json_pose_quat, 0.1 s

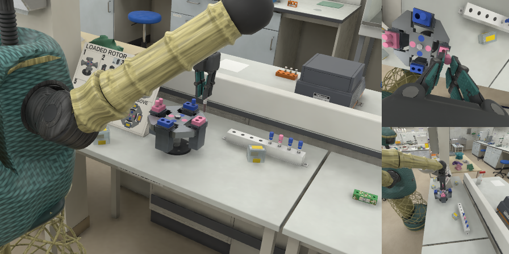R 633 -203 258, 1 0 -100, 18 -98 0, 15. Base. Camera -518 -1110 881, 68 56 -46, 66 -74 7
{"arm": {"position": [0.633, -0.203, 0.258], "rotation": [0.002, 0.996, 0.089, 0.004], "gripper": 0.015}, "base": [0.000, 0.000, 0.000]}

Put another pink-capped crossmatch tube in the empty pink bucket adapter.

{"arm": {"position": [0.625, -0.198, 0.250], "rotation": [0.000, 0.994, 0.106, 0.000], "gripper": 0.010}}
